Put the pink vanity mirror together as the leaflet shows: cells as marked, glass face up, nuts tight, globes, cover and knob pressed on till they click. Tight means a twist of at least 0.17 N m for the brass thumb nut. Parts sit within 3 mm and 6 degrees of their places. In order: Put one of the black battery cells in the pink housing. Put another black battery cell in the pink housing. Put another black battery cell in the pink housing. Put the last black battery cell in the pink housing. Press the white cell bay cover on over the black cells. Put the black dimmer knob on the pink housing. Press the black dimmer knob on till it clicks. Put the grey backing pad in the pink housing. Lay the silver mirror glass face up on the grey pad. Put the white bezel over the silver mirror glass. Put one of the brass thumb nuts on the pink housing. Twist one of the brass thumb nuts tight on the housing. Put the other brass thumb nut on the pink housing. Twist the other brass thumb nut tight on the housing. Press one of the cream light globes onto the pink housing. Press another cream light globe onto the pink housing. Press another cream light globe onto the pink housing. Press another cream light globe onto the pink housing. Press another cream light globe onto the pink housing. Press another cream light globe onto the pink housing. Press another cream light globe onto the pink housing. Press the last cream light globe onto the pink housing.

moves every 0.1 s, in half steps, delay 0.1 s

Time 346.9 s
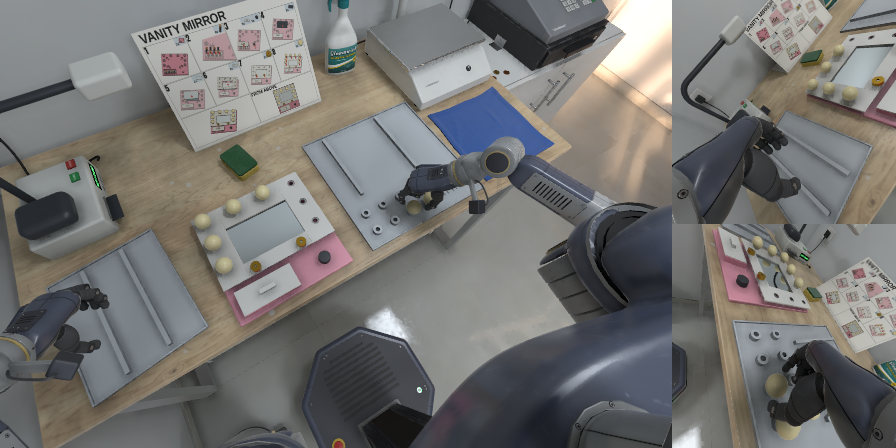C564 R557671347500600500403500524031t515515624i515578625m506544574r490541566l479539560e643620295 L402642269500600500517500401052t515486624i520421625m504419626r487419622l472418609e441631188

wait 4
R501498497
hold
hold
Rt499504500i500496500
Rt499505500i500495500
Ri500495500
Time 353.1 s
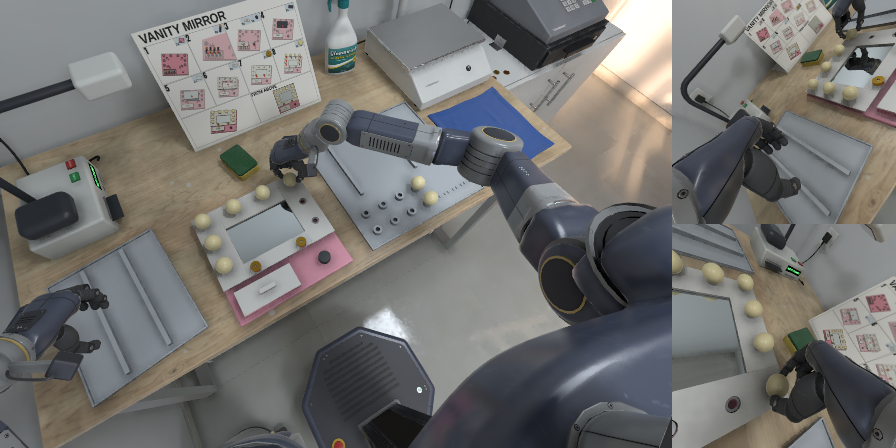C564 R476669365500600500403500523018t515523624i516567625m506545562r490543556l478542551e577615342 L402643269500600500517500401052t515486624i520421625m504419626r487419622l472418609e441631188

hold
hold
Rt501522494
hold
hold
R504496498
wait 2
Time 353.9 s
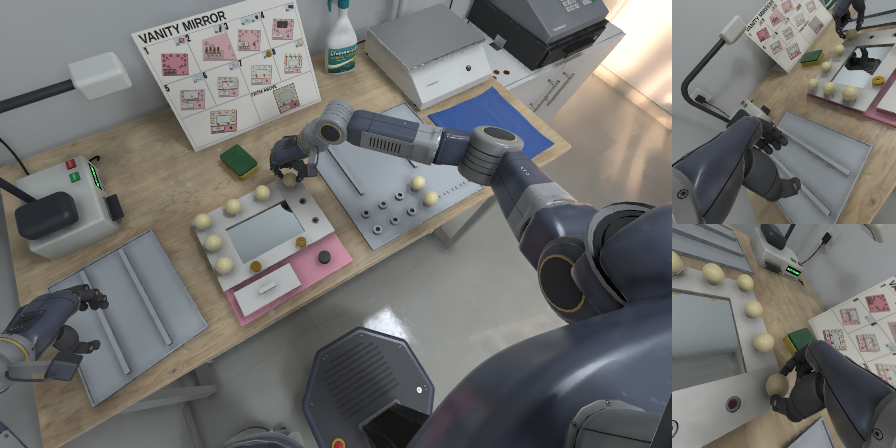C564 R476668365500600500403500523017t515524624i516567625m506545562r490543556l478542551e578615342 L402643268500600500517500401052t515486624i520421625m504419626r487419622l472418609e441631188

R504494498t501511498i501488497
R504492498t500499500i500499500
Rt500498500i500501500
R504490500t500497500i500503500
R504474500t500496500i500504500
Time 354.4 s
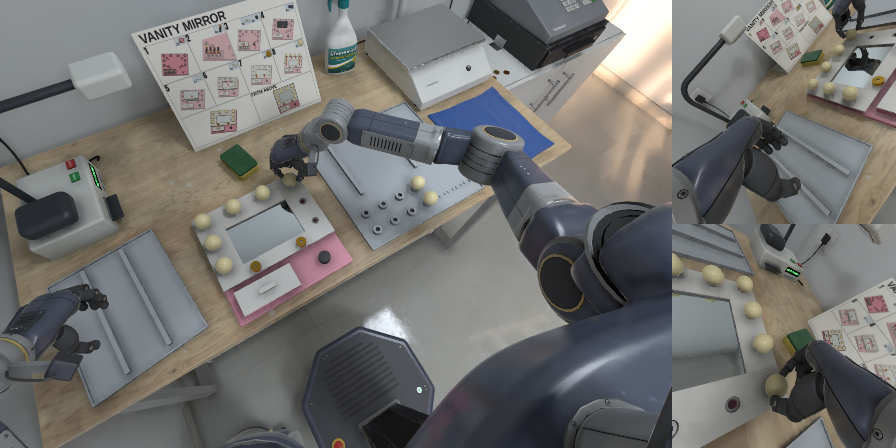C564 R476667365500600500403500523019t515522624i516568626m506545562r490543556l478542551e578615342 L402642268500600500517500401052t515486624i520421625m504419626r487419622l472418609e441631188

R513456499t500493500i500508500m500499503r500499502l500499501e508478509
R547454497i500507500m500499507r500497503l501498505e545478509
R582462500t500497500m500498507r500498506l500499504
R607480502i499502500m500500506r500499504l501498504
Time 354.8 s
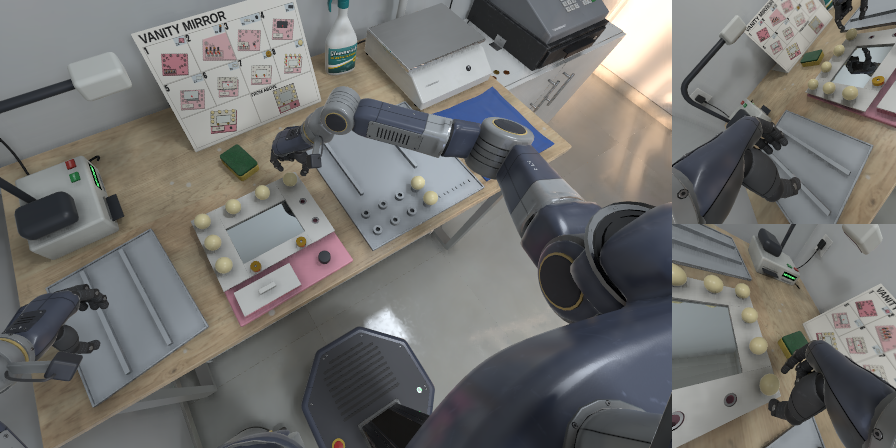C564 R480660365500600500403500523029t515516624i516576626m506544566r490541558l478540552e583611343 L402643268500600500517500401052t515486624i520421625m504419626r487419622l472418609e441631188

R616496501m500500505l501499504
R617504500r500500502l501499504e599514467
R617506500r500500502e596510461
R617506500499502498500r500500502e593512452
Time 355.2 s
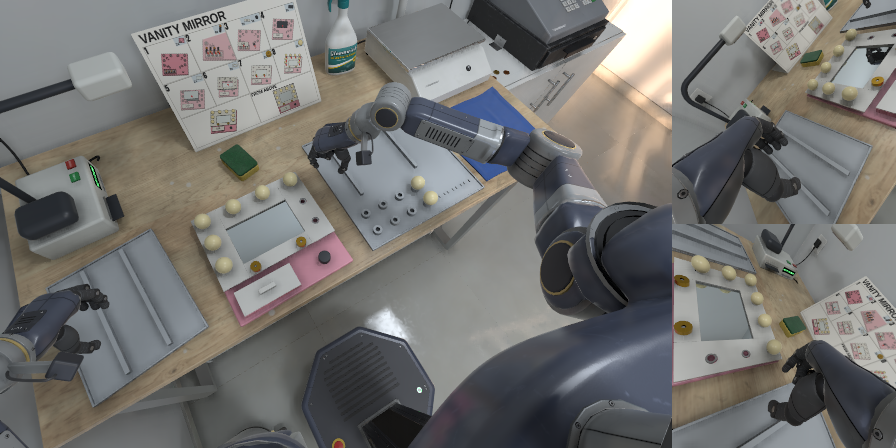C564 R504658365499600500403499523030t515515624i515578626m506543573r490540562l479539558e605614338 L402642268500600500517500401052t515486624i520421625m504419626r487419622l472418609e441631188

R616504501m500500501r500500502e585512444
R617504500r500500502e578510438
R617506500e574508434
R616504501500500500500e565506433
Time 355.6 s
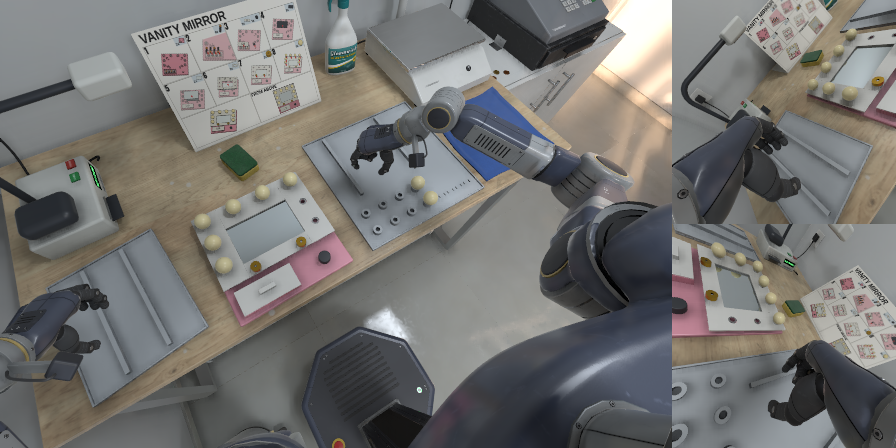C564 R530659365500600501403500524030t515515624i515578626m506543574r490540565l479539559e624617325 L402642268500600500517500401052t515486624i520421625m504419626r487419622l472418609e441631188

R611504500e557504434
R600506499e543502443
R582508500
R555514501
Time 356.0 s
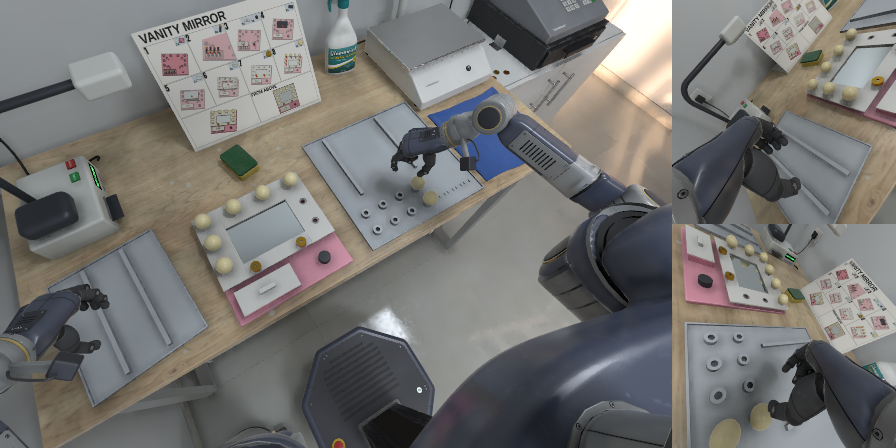C564 R554660365499600501403499524030t515515624i515578626m506543574r490540566l479539559e637618310 L402642268500600500517500401052t515486624i520421625m504419626r487419622l472418609e441631188

R529518501
R513512499
hold
R502500499
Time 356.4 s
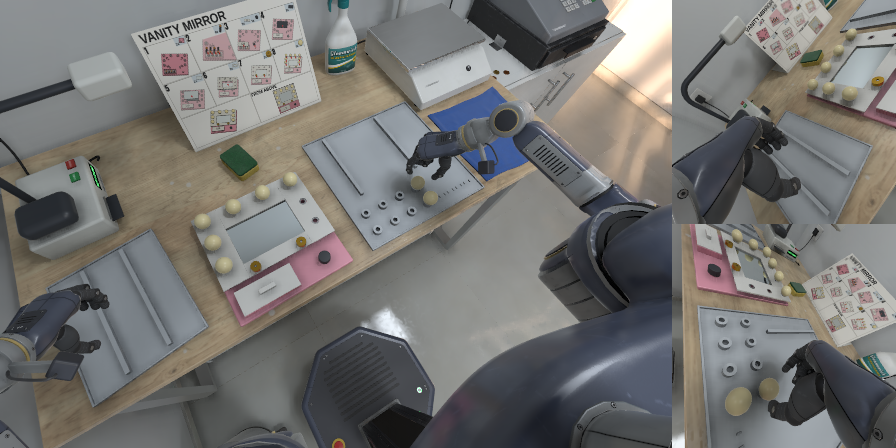C564 R562663366499600501403499524030t515515624i515578626m506543574r490540566l479539559e639620305 L402642269500600500517500401052t515486624i520421625m504419626r487419622l472418609e441631188

R502498499500502500500
hold
hold
hold
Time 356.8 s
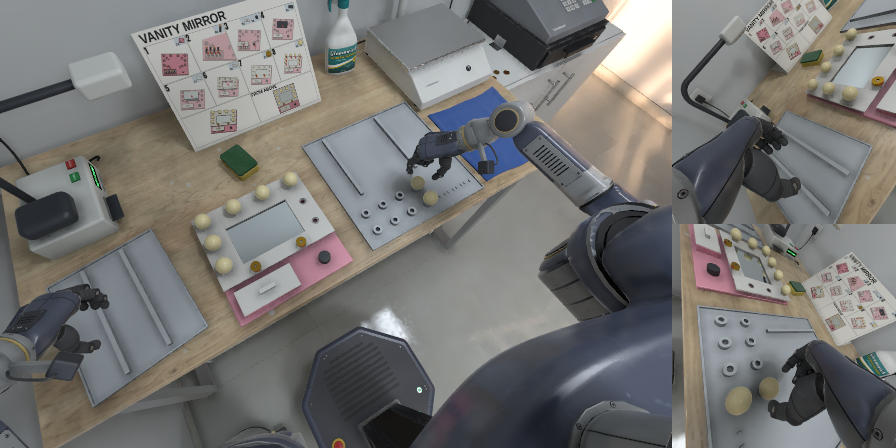C564 R562663366500600500403500525030t515515624i515578626m506543574r490540566l479539559e639620305 L402642269500600500517500401052t515486624i520421625m504419626r487419622l472418609e441631188

hold
R499500498
R499502498
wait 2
R501498497
hold
R501510497
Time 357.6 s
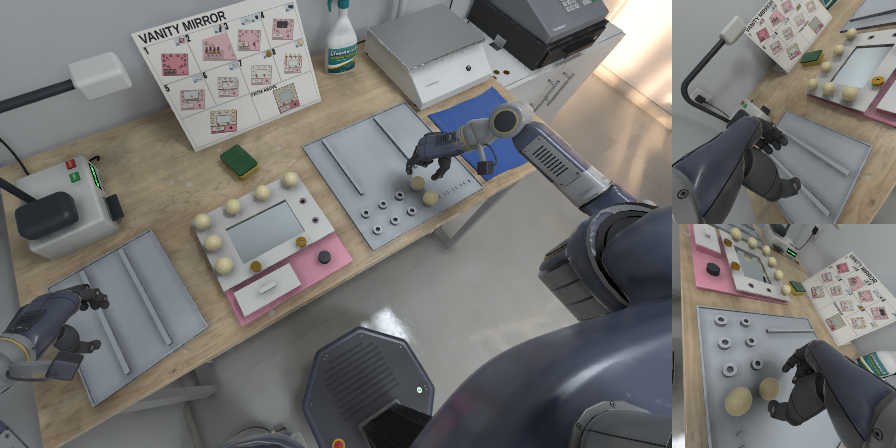C564 R562663366500600500403500525030t515515624i515578626m506543574r490540566l479539559e639620305 L402642269500600500517500401052t515486624i520421625m504419626r487419622l472418609e441631188

R500528500500498500500
R500536500
R502534499
R502522499
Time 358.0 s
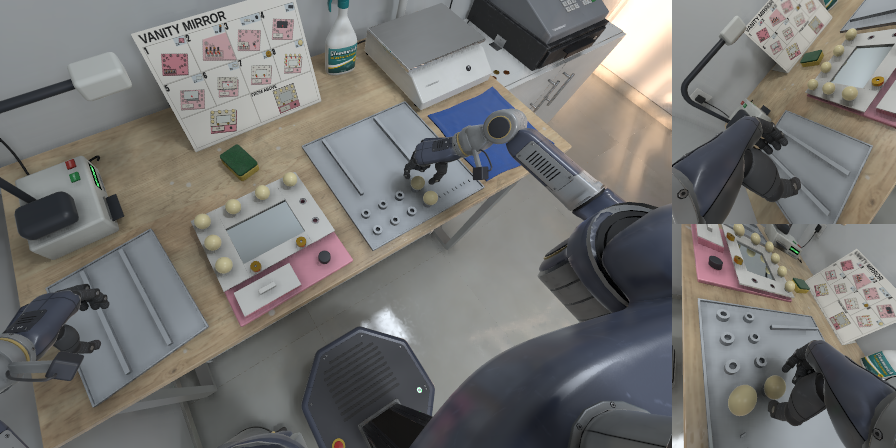C564 R562669366500600500403500524030t515515624i515578626m506543574r490540566l479539559e638622304 L402642269500600500517500401052t515486624i520421625m504419626r487419622l472418609e441631188

R501508497e501496502
Re502494504
hold
hold
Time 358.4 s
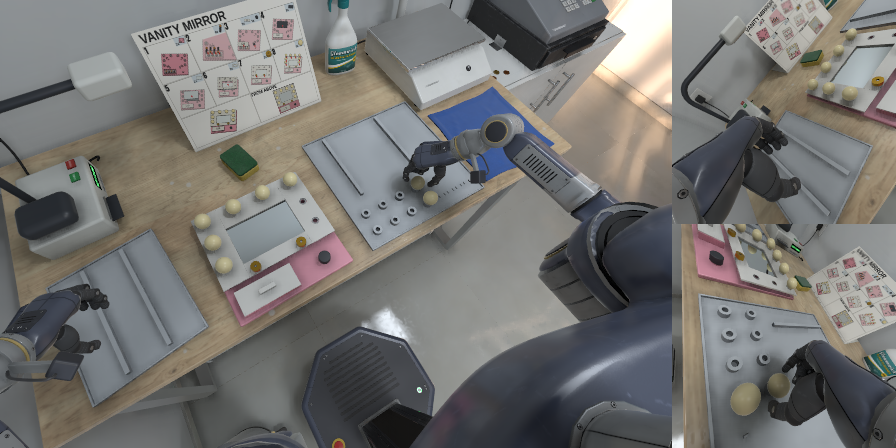C564 R562671366500600500403500524030t515515624i515578626m506543574r490540566l479539559e638623303 L402642268500600500517500401052t515486624i520421625m504419626r487419622l472418609e441631188

Rt500505500i500495500
hold
Rt500505500i500494500
Rt500504500i500494500
Rt500504500i500494500
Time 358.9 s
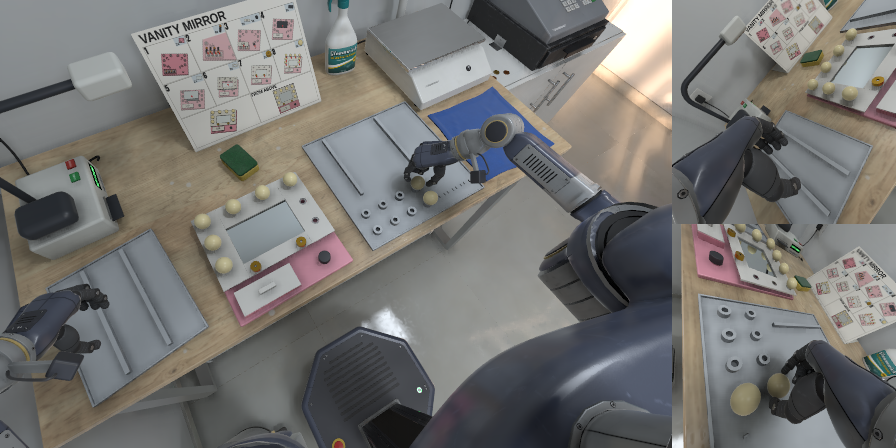C564 R562671366500600500403500524023t515520624i515573626m506543574r490540566l479539559e638623303 L402642269500600500517500401052t515486624i520421625m504419626r487419622l472418609e441631188

Rt500504500i500494500
Rt500503500i500495499
Rt501511498i502487497m500500498r500500498l500501499
Rt502520495i503480494m500500497r500500497l500500497
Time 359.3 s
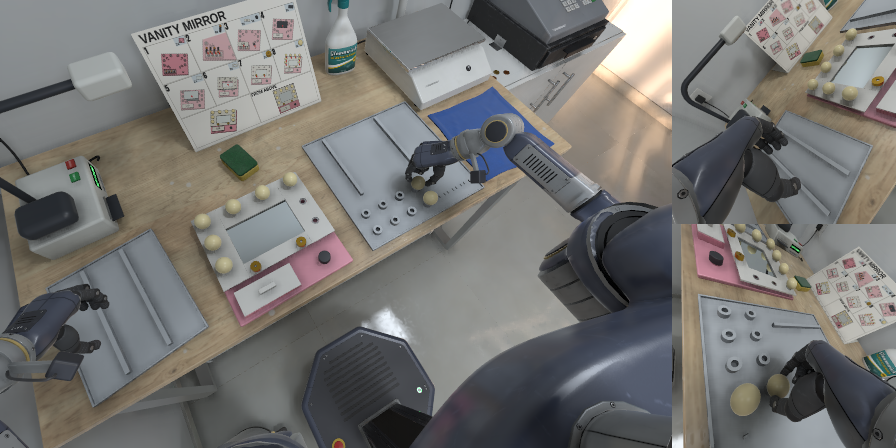C564 R562671366500600500403500524019t515522625i515569626m506543574r490540566l479539559e638623303 L402642268500600500517500401052t515486624i520421625m504419626r487419622l472418609e441631188

Rt502523493i504478492m500500497r500500497l501500497
Rt502524493i504476492m500500497r500500497l501501497
Rm500500497r500500497l501501498
R499488498m500500497r500500497l500500498
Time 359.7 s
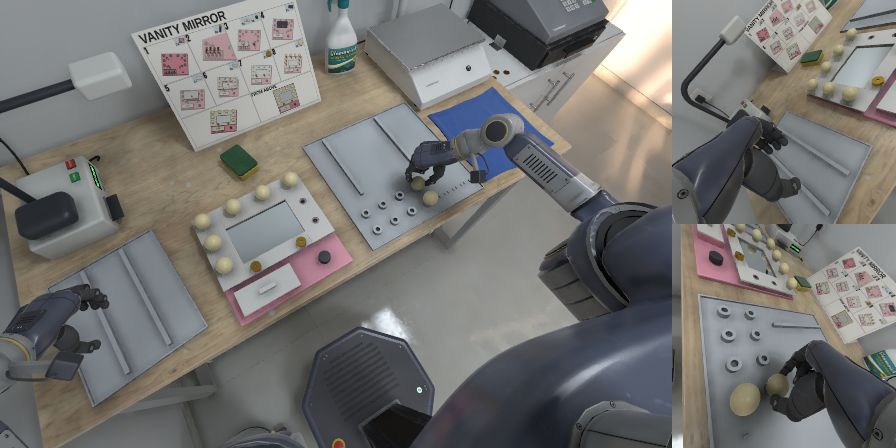C564 R562671366500600500403500524016t515524624i517567625m507543570r490540561l479540556e638623303 L402642269500600500517500401052t515486624i520421625m504419626r487419622l472418609e441631188

R494468496m500500497r500500497l500500498
R467458490
R428466483t503523493m500500497r500501498l500501498
R397478479e467490560
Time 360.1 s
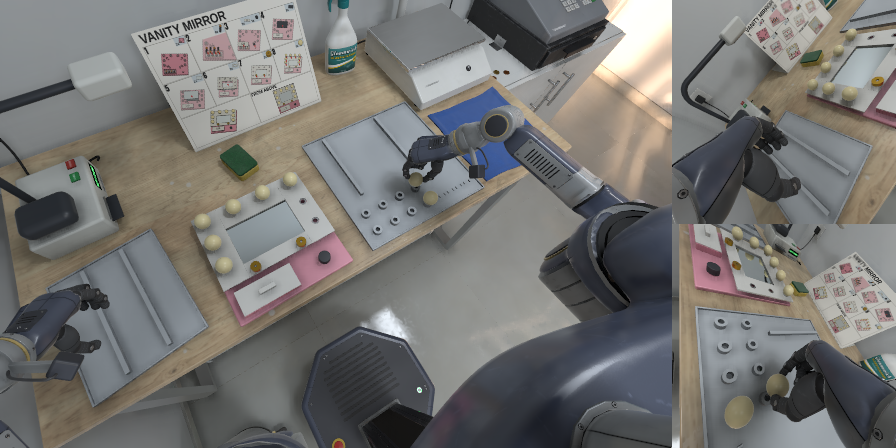C564 R556665364500600500403500524016t515524624i517567626m507543567r490540558l479540553e638621306 L403642268500600500517500401052t515486624i520421625m504419626r487419622l472418609e441631188

R382486474e454490570
R380490473500498500500m500501498r499501499l500501499e439496572
R380492473e427500568
R382492472e419498565
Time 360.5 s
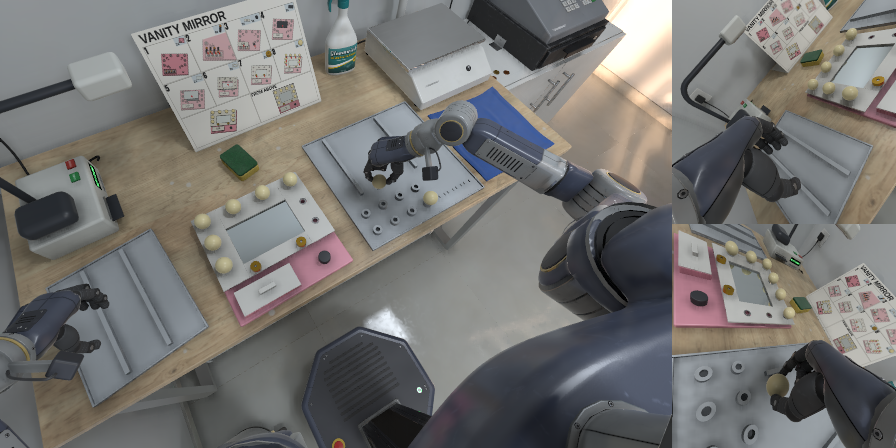C564 R530662360500600500403500523017t515524624i517567626m507544564r490541557l478541552e628619321 L402642269500600500517500401052t515486624i520421625m504419626r487419622l472418609e441631188

R382492472t504523493m500501499r500501499e412498559
R382492474e405496553
R385492475e402492546
R398494476e408492535
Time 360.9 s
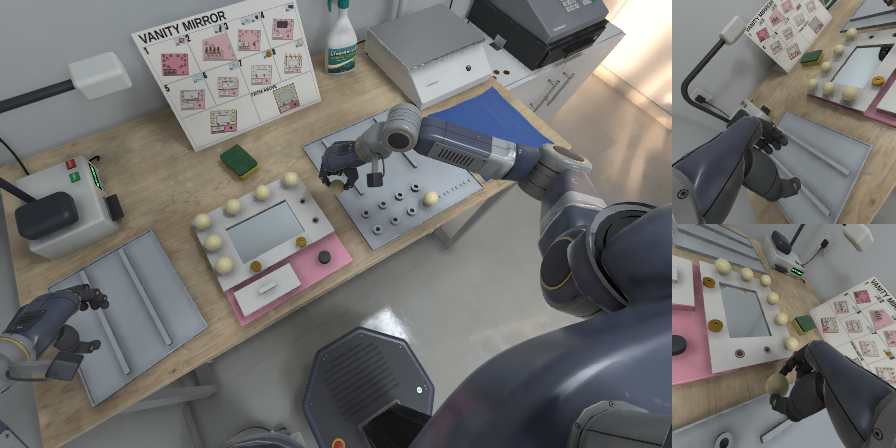C564 R503661354500600500403500523017t516524624i517567626m507545563r490542556l478542551e608618334 L402642269500600500517500401052t515486624i520421625m504419626r487419622l472418609e441631188

R415498480e421492523
R440506486
R466514493501498502500
R488516497
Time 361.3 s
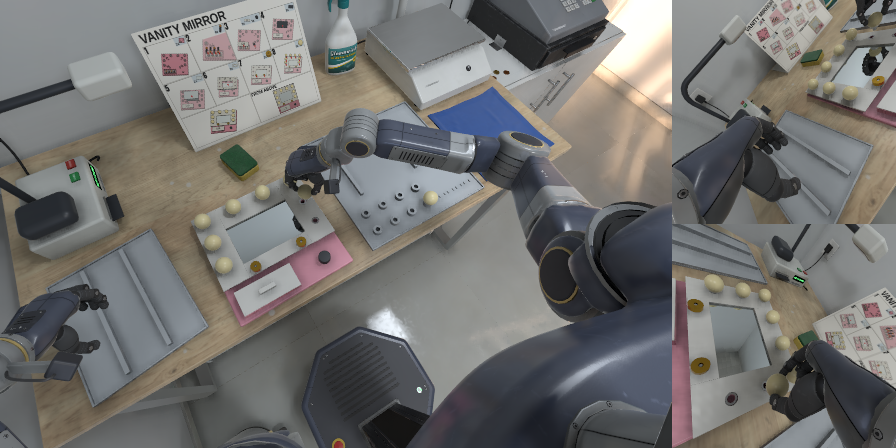C564 R486661350500600500403500523017t516524624i517567626m507545563r490542556l478542551e590617340 L402643268500600500517500401052t515486624i520421625m504419626r487419622l472418609e441631188

R499508498501500502500
hold
hold
hold
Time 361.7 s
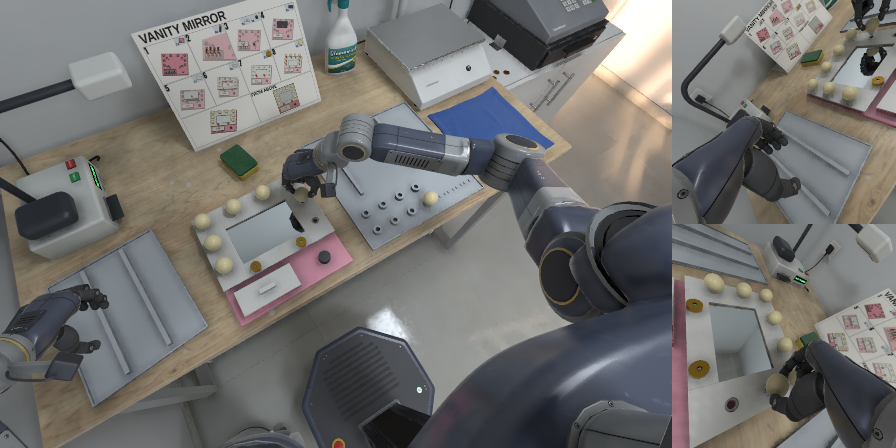C564 R485663350500600500403500522017t516524624i517567626m507545563r490542556l478542551e589618340 L402642268500600500517500401052t515486624i520421625m504419626r487419622l472418609e441631188

hold
hold
R504498500
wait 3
R500506500
R499514503
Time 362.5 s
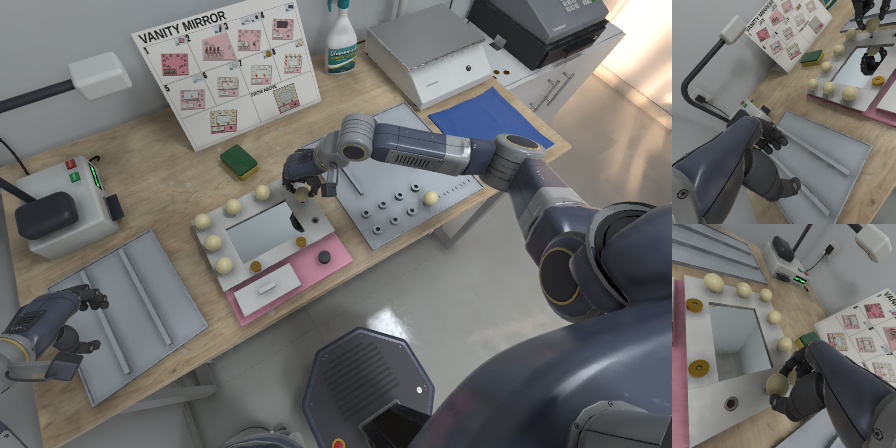C564 R485663350500600500403500522017t516524624i517567626m507545563r490542556l478542551e589618340 L402642268500600500517500401052t515486624i520421625m504419626r487419622l472418609e441631188

R499518503
R502518499
R504516498
R502512499
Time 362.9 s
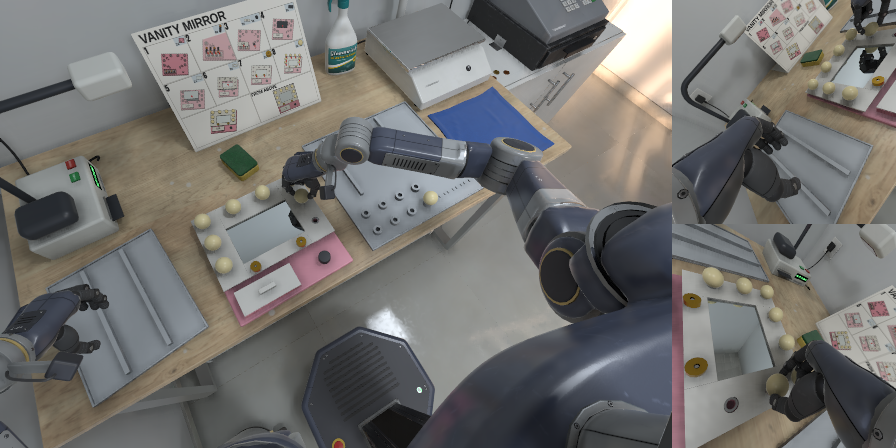C564 R484667351500600500402500522017t516524624i517567626m507545563r490542556l478542551e588620339 L402643268500600500517500401052t515486624i520421625m504419626r487419622l472418609e441631188

R502512499
R504514498t504523493i502477492r500501500
R504520498
R502524499
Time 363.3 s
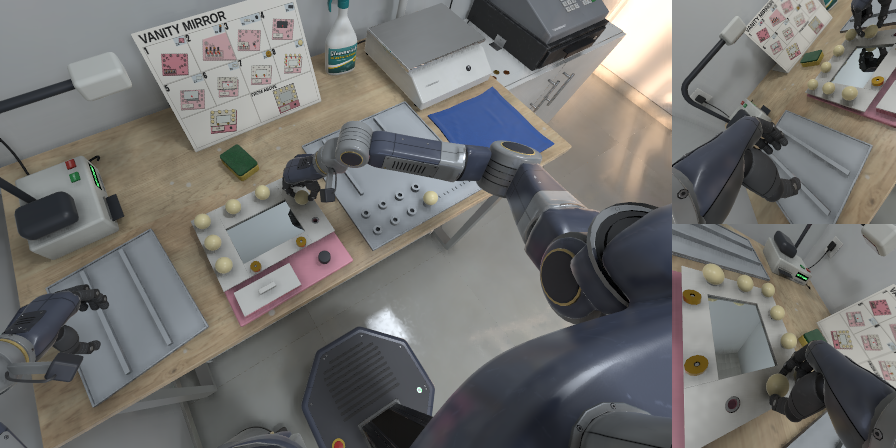C564 R484668351499600501403499522018t516524624i517567626m507545563r490542556l478542551e588621338 L402642268500600501517501401052t515486624i520421625m504419626r487419622l472418609e441631188

R503526501t501524493i502477492
R504526500
R504526500
hold
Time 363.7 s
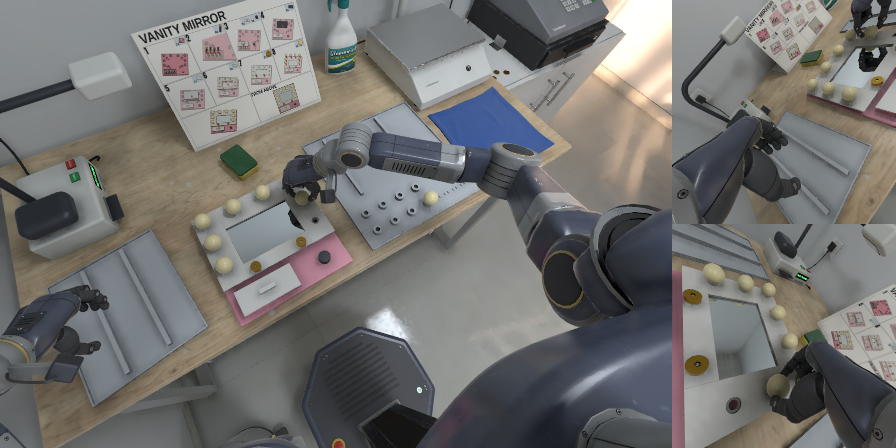C564 R484669351499600501402499522018t515522624i515566625m507545563r490543556l478542551e588621338 L403642268500600501517501401052t515486624i520421625m504419626r487419622l472418609e441631188

R505518502
R505508502
R505502502e502494504
R504498500
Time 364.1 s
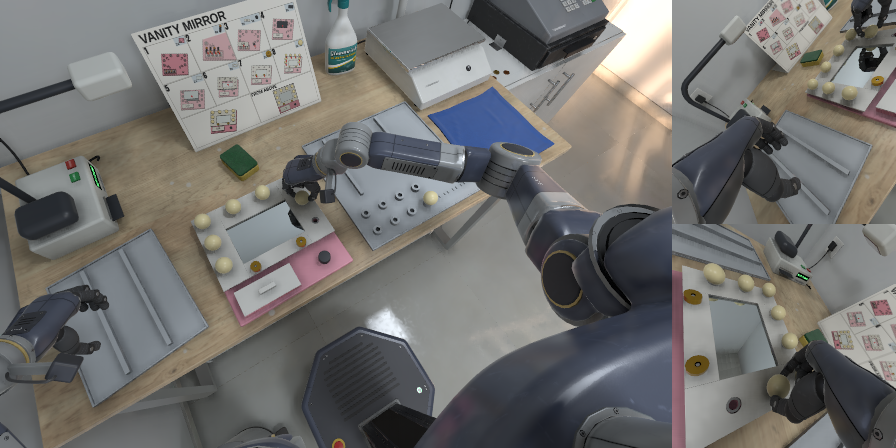C564 R484669351499600500402499522018t515523624i515566625m507545563r490543556l478542551e588621338 L402643268500600501517500401052t515486624i520421625m504419626r487419622l472418609e441631188

R504496500
hold
hold
hold
Rt501512498i502488497
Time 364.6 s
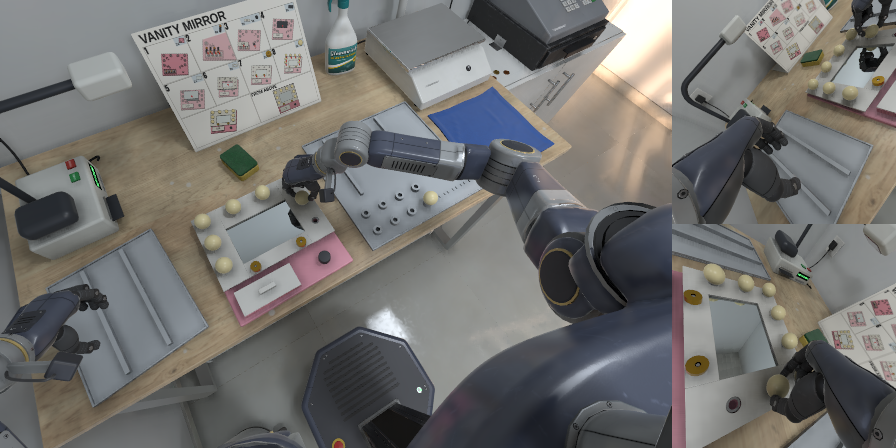C564 R484668351500600500402500522018t515523624i515567625m507545563r490543556l478542551e588620339 L402642268500600500517500401052t515486624i520421625m504419626r487419622l472418609e441631188

R504496500t500499500i500499500
R504494500t500498500i500501500
R504488500t500497500i500502500
R506468499t500496500i500503500
R517450499t500493500i500509500m500499503r500499502l500499501
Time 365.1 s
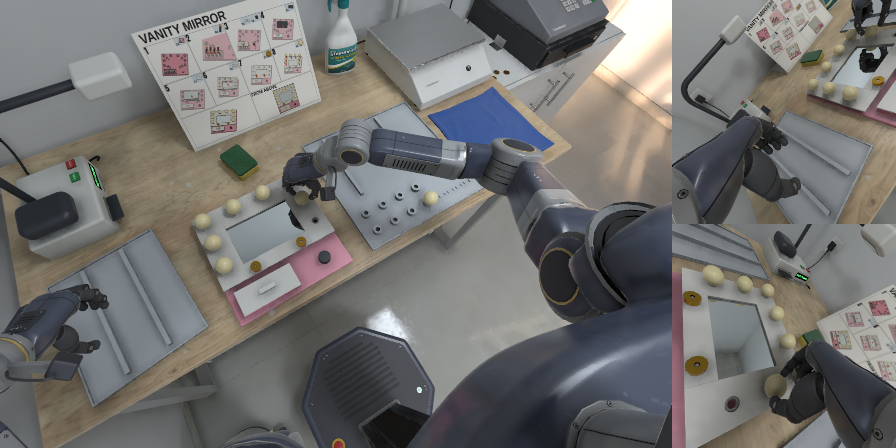C564 R485666351500600500403500522022t515520624i515569625m507545563r490543556l478542551e588620339 L402642268500600500517500401052t515486624i520421625m504419626r487419622l472418609e441631188

R557454502500496500500t500496500m500499507r500500504l500499504
R599468503500492500500i500506500m500498507r500499504l500499503e588492487
R623486502500490500500m500500506l501499505e609498469
R632498503499488498500m500500505r500497504e610506453
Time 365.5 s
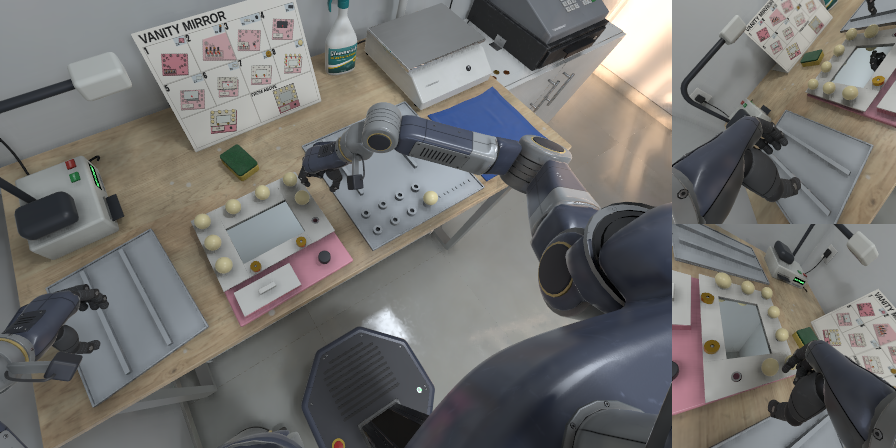C564 R500658352499600501402499519030t515516624i515578625m507543570r490542560l478540555e600617338 L402643268500600501517500401052t515486624i520421625m504419626r487419622l472418609e441631188

R632504503497488499500r500498504l501499504e605510440
R630506503497488499500r500499504l500500502e597508432
R627506502499488498500e588504426
R628506504500490500500l500500501e577500421
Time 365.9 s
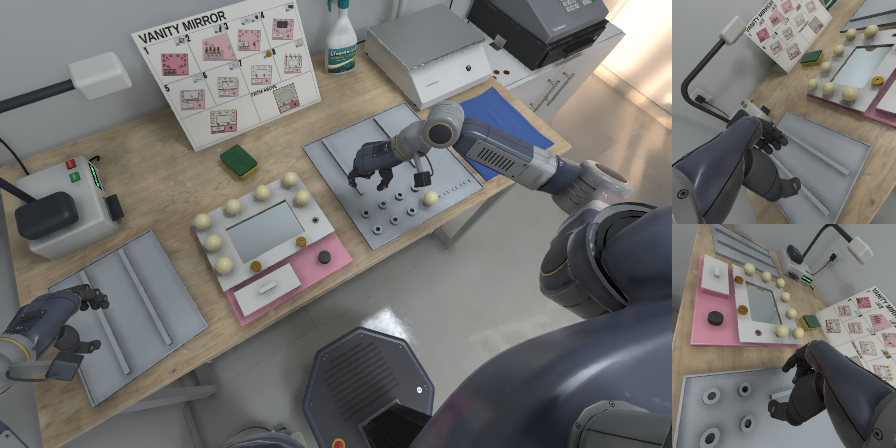C564 R528658353500600501401500510030t515515624i515578625m507543574r490540565l479539559e623619325 L402642268500600500517500401052t515486624i520421625m504419626r487419622l472418609e441631188

R630506503500490500500e568498421
R629506502499488498500e555498424
R616506503497488499500e542496434
R599508503497492499500e530494448
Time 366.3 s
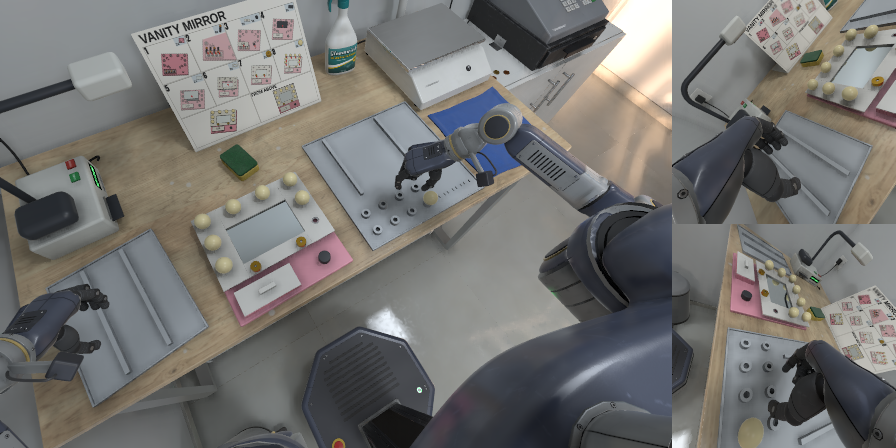C564 R556659353499600501400499502030t515515624i515578625m507543574r490540566l479539560e638619307 L402642268500600500517500401052t515486624i520421625m504419626r487419622l472418609e441631188

R569516503499494498500e518500466
R539520501e507504482
R517514499
hold
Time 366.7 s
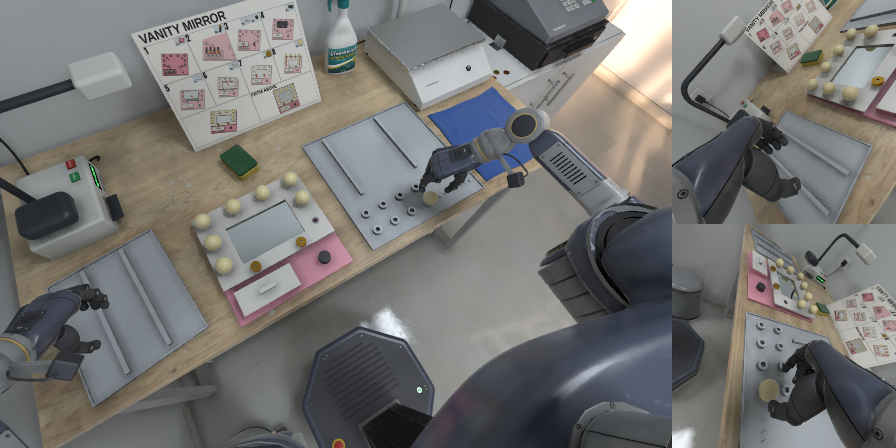C564 R569663354500600500400500499030t515515624i515578625m507543574r490540566l479539560e643619298 L402642269500600500517500401052t515486624i520421625m504419626r487419622l472418609e441631188

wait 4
R499500498
hold
hold
hold
R500518500
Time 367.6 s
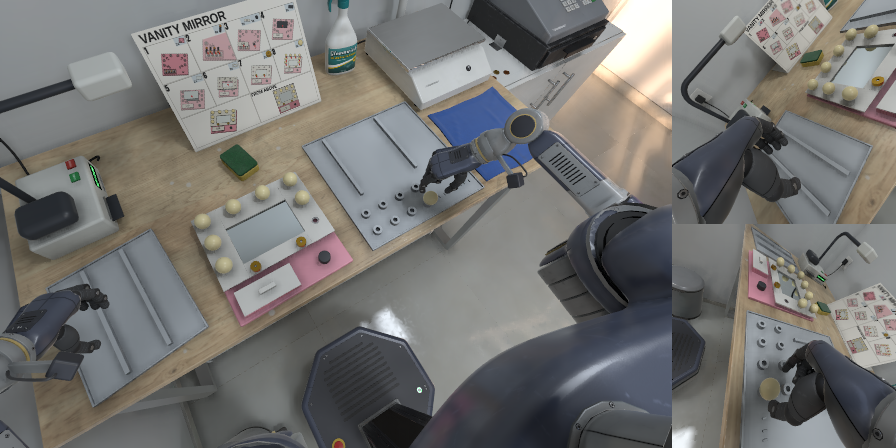C564 R569663354500600500400500499030t515515624i515578625m507543574r490540566l479539560e643619298 L402642269500600500517500401052t515486624i520421625m504419626r487419622l472418609e441631188

R500536500501498502500
R500536500
R502528499
R501516497
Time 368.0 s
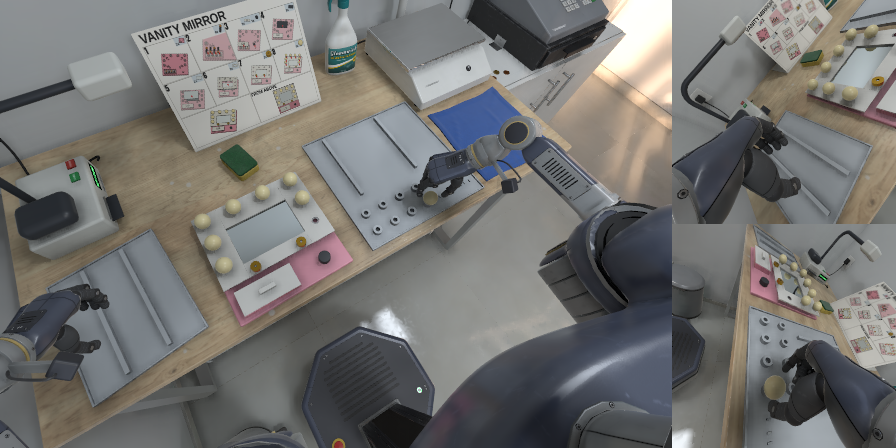C564 R569669354499600500400499498030t515515624i515578625m507543574r490540566l479539560e641622297 L402642269500600500517500401052t515486624i520421625m504419626r487419622l472418609e441631188

hold
R502498499
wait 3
Rt500505500i500495500
hold
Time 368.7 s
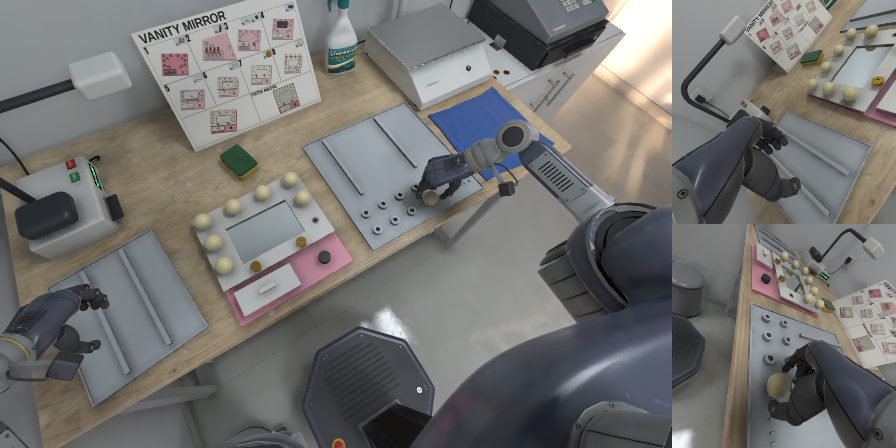C564 R569671354499600501400499498030t515515624i515578625m507543574r490540566l479539560e641623296 L402642269500600500517500401052t515486624i520421625m504419626r487419622l472418609e441631188

Ri500495500
Rt500504500i500494500
Ri500494500
Rt500504500i500494500
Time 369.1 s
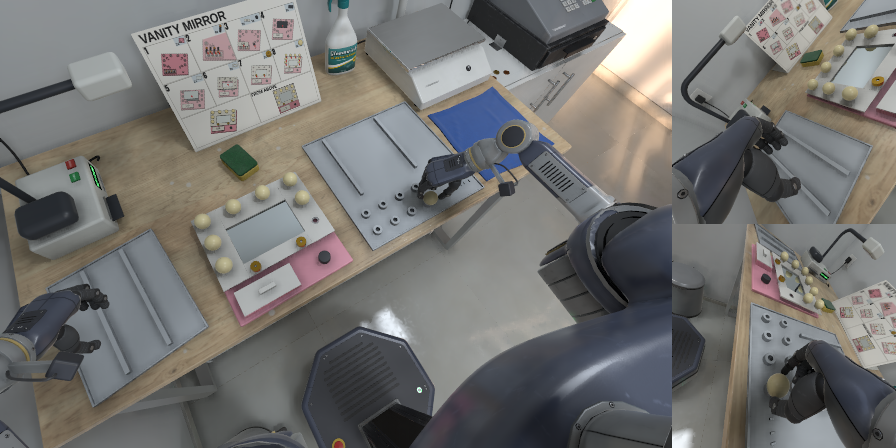C564 R569671354499600501400499498022t515521624i515572626m507543574r490540566l479539560e641623296 L402642269500600500517500401052t515486624i520421625m504419626r487419622l472418609e441631188

Rt500499500i500498500
Rt501508499i502491498m500500499r500500499l500500499
Rt502517496i503483495m500500497r500500497l501500497
Rt502523494i503478493
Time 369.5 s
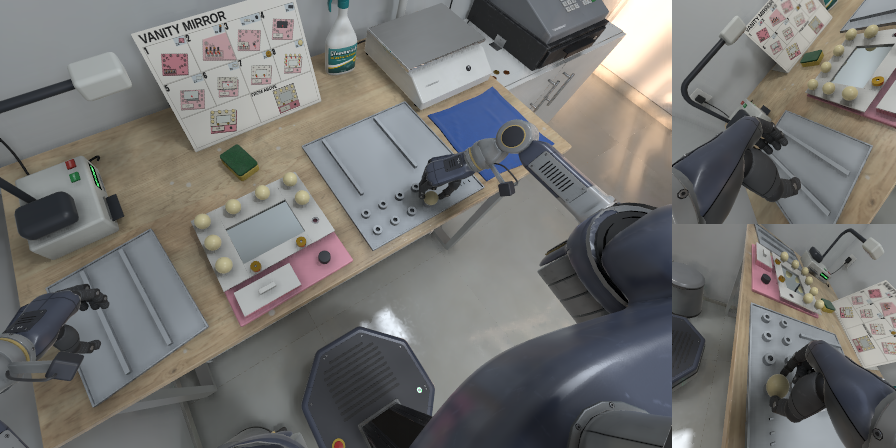C564 R569671354499600501400499498018t515522624i515568626m507543573r490540565l479539559e641623296 L402642269500600500517500401052t515486624i520421625m504419626r487419622l472418609e441631188

Rm500500497r500500497l501501497
Rt502523494i503477493m500500497r500500497
R499488498m500500497r500500497l500500498
R494468496m500500497r500500497l500500498
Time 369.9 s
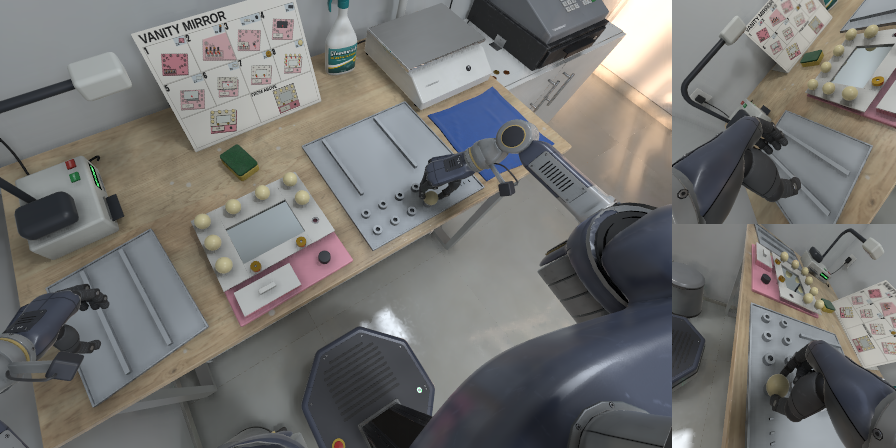C564 R569671354499600500400499498017t515524624i515567625m507544569r490540561l479540556e641623296 L402642268500600500517500401052t515486624i520421625m504419626r487419622l472418609e441631188

R470460491e501480523
R429466480t502523493m500500497r500501498l500501498e489486541
R399478473e474494557
R386486472e460504565
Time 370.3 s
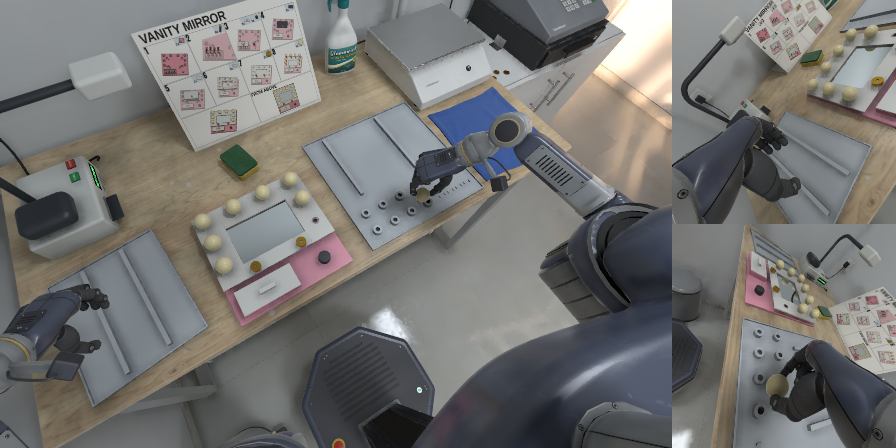C564 R558664351499600500400499498017t515524624i515567626m507544565r490540558l479541553e641620301 L403642268500600500517500401052t515486624i520421625m504419626r487419622l472418609e441631188

R383490471500500500500m500501498r499501498l500501498e447506570
R383492470e437506572
R383492470501498502500e429502574
R383492470i504477492r500502499
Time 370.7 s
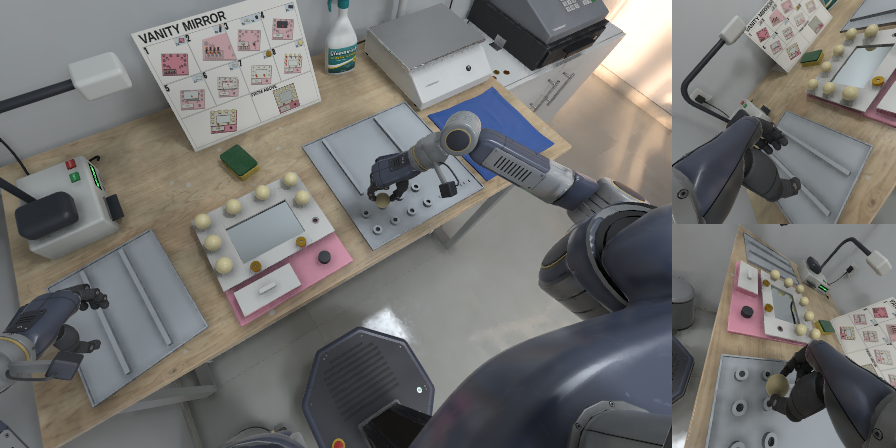C564 R531662345500600500400500497017t515524624i515567626m507545563r490541556l478542551e630621317 L402642269500600500517500401052t515486624i520421625m504419626r487419622l472418609e441631188

R385492471
R388492472
R400496475e411492547
R417498479
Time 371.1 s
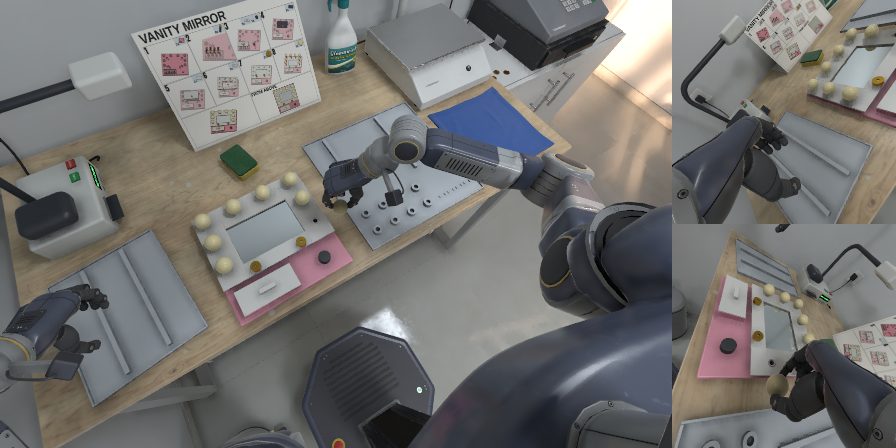C564 R505660339500600500400500496017t515524624i516567626m507545563r490543556l478542551e610621332 L402642269500600500517500401052t515486624i520421625m504419626r487419622l472418609e441631188

R442506486
R468516492
R487516495
hold
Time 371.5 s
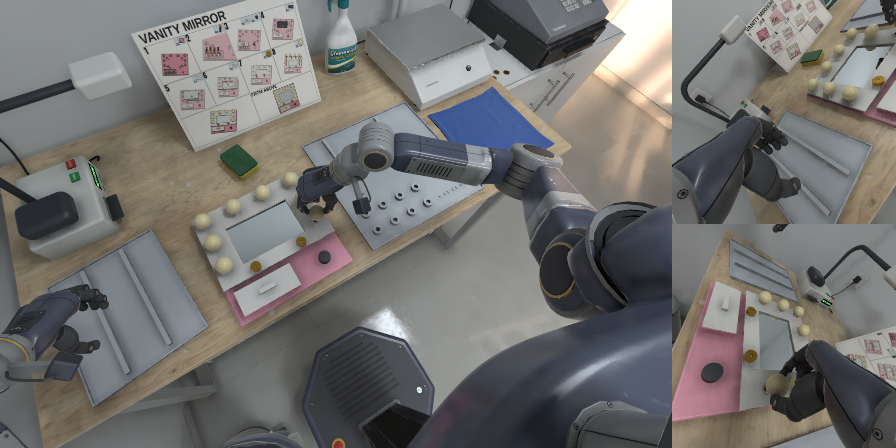C564 R494662337500600500400500497017t515524624i516567626m507545563r490543556l478542551e597621337 L402643268500600500517500401052t515486624i520421625m504419626r487419622l472418609e441631188

hold
hold
hold
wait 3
R504500500
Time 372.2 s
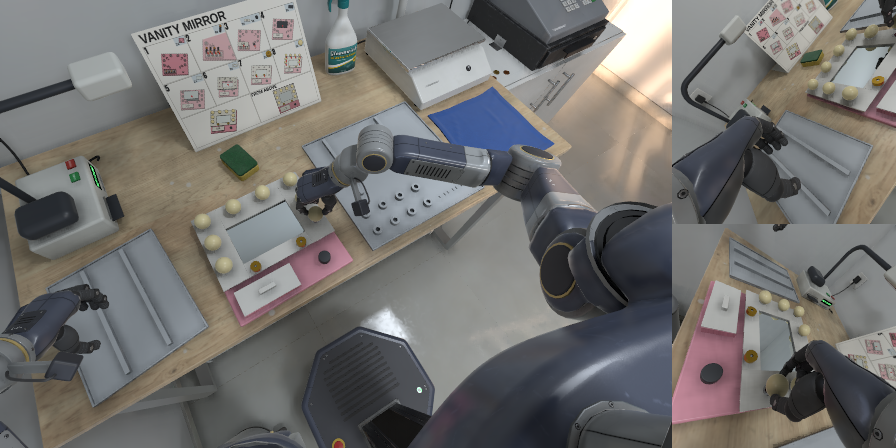C564 R494663337499600500400500497017t515524624i516567626m507545563r490543556l478542551e597621336 L402643268500600500517500401052t515486624i520421625m504419626r487419622l472418609e441631188

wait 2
R502498499
hold
R500504500500498500500
R498512501
